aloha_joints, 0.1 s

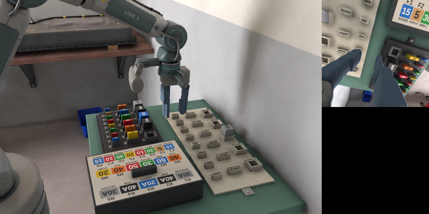R joints -16 25 95 1 61 -85, 561 155 898, -1 1 -100, -98 -18 1, 37. Torso joints 20. Base. Camera 449 -644 1336, 10 88 -46, 99 -11 0
[-0.280, 0.433, 1.651, 0.013, 1.064, -1.476, 0.41, 0.020, 0.000, 0.000, 0.000]

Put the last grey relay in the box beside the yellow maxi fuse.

[-0.243, 0.538, 1.485, 0.004, 1.116, -1.507, 0.41, 0.020, 0.000, 0.000, 0.000]
